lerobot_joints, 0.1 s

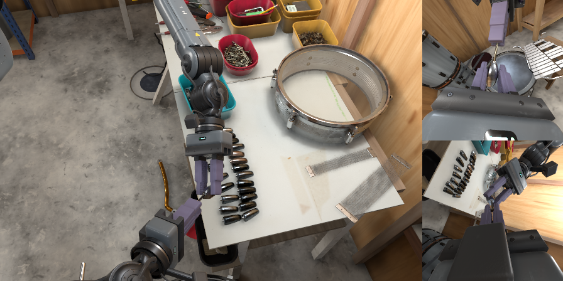R joints 74 52 -100 106 -10 14 -34, 509 -40 313, 23 89 -40, -7 43 90, 7. L joints 60 47 -85 99 -19 13 -155, 526 22 284, 23 -89 -40, -86 0 -50, 26. Torso joints 663. Base. Camera 613 -285 939, -14 54 -83, 97 25 0
{"right_j1.pos": 73.9, "right_j2.pos": 51.8, "right_j3.pos": -100.4, "right_j4.pos": 106.1, "right_j5.pos": -10.1, "right_j6.pos": 13.7, "right_j7.pos": -34.3, "right_grip.pos": 8, "left_j1.pos": 60.4, "left_j2.pos": 46.6, "left_j3.pos": -84.8, "left_j4.pos": 99.0, "left_j5.pos": -18.9, "left_j6.pos": 13.5, "left_j7.pos": -155.2, "left_grip.pos": 28, "t1.pos": 662.9, "forward.pos": 0.0, "left.pos": 0.0, "turn_left.pos": 0.0}

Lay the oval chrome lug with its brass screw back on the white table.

{"right_j1.pos": 71.6, "right_j2.pos": 52.1, "right_j3.pos": -97.2, "right_j4.pos": 106.2, "right_j5.pos": -12.0, "right_j6.pos": 13.2, "right_j7.pos": -8.1, "right_grip.pos": 8, "left_j1.pos": 60.3, "left_j2.pos": 46.6, "left_j3.pos": -84.7, "left_j4.pos": 99.1, "left_j5.pos": -18.8, "left_j6.pos": 13.2, "left_j7.pos": -155.0, "left_grip.pos": 0, "t1.pos": 662.4, "forward.pos": 0.0, "left.pos": 0.0, "turn_left.pos": 0.0}
